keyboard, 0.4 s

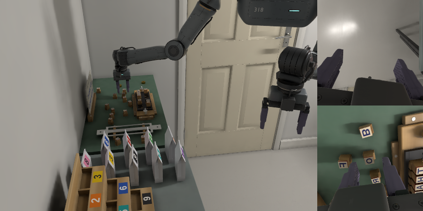R -222 718 1493, 0 100 0, 99 0 13, 44. L 360 482 726, 0 100 0, -95 0 30, 94. Base. Camera 773, -1 48 87, 100 2 0

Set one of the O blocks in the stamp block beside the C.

R> a1 f18
